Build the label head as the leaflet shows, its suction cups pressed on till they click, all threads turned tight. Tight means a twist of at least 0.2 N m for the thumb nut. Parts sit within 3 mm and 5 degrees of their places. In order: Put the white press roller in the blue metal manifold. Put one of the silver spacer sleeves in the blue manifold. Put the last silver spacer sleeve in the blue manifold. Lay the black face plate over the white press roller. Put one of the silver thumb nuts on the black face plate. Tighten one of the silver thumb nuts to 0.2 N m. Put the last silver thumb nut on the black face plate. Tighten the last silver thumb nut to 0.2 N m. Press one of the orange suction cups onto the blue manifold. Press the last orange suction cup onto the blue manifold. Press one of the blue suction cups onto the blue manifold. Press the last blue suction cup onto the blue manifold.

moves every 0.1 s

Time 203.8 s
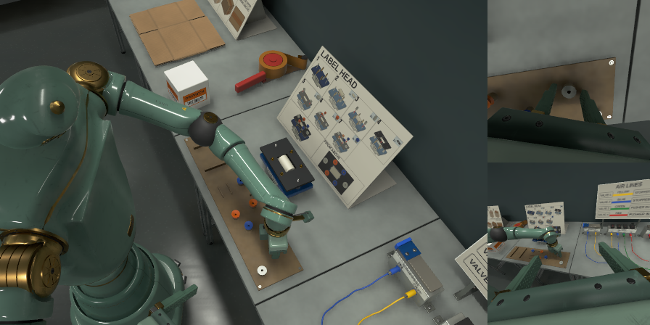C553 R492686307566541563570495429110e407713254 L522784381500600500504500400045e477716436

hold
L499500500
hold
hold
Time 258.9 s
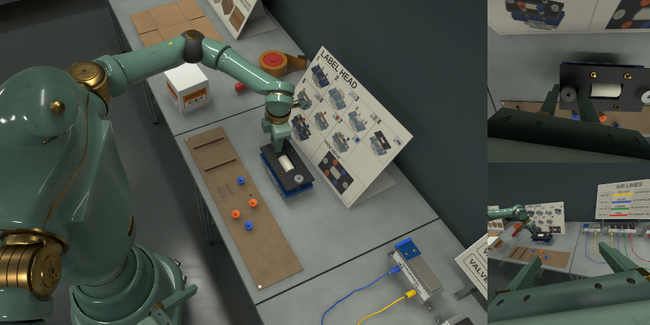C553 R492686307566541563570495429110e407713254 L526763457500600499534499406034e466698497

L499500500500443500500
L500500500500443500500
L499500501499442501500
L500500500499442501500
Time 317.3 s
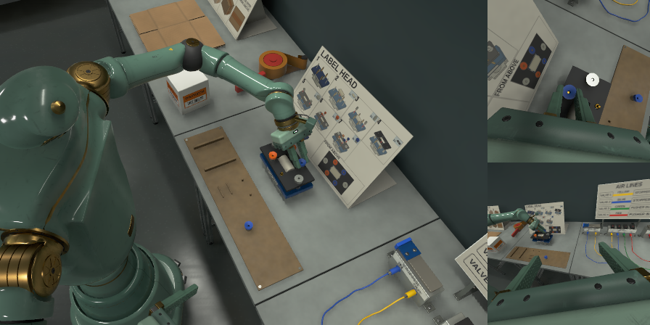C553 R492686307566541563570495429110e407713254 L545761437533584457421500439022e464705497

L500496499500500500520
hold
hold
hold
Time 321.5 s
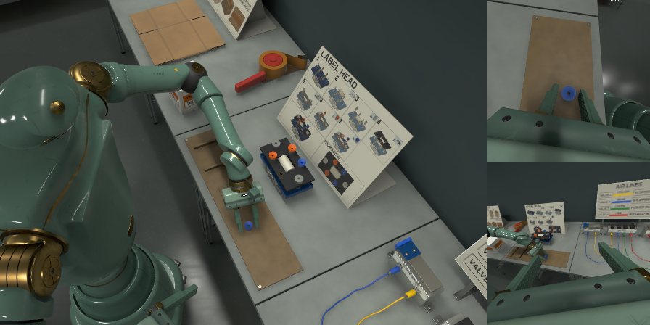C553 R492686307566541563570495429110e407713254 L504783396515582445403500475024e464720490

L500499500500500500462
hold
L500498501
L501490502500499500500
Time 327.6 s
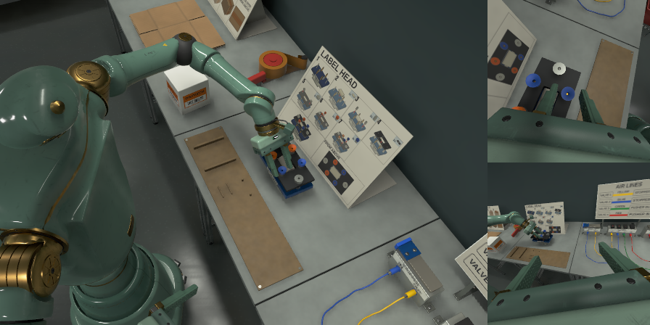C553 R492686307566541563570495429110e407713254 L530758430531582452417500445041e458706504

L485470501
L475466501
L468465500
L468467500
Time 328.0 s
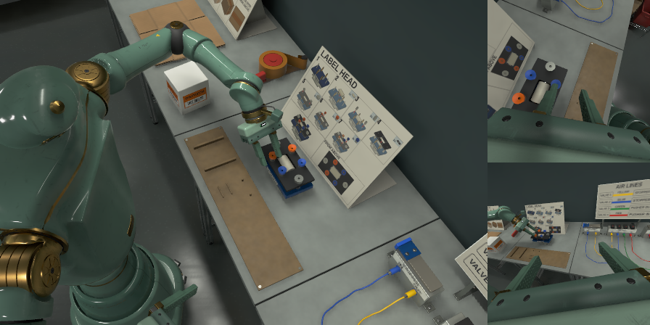C553 R492686307566541563570495429110e407713254 L519744430532582453417500445041e453700509

L473474500
L481483499
L490492498
L496497499
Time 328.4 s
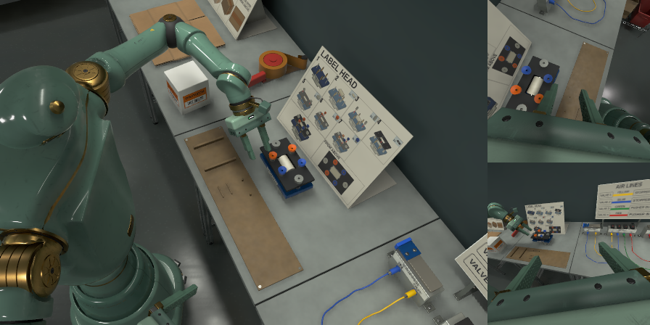C553 R492686307566541563570495429110e407713254 L513738430532582453417500445041e450696512

hold
hold
hold
hold
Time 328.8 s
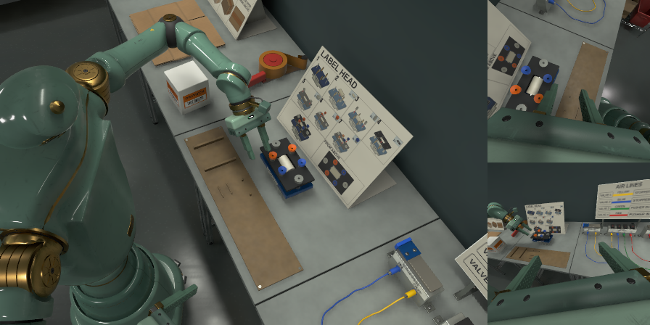C553 R492686307566541563570495429110e407713254 L513738430532582453417500445041e449696512

hold
hold
hold
hold
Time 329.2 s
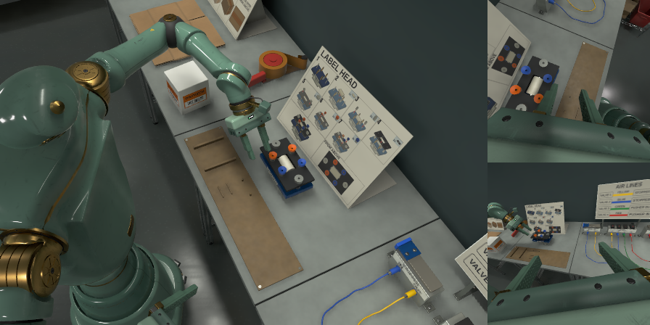C553 R492686307566541563570495429110e407713254 L513738430531582452417500445041e450696512

done
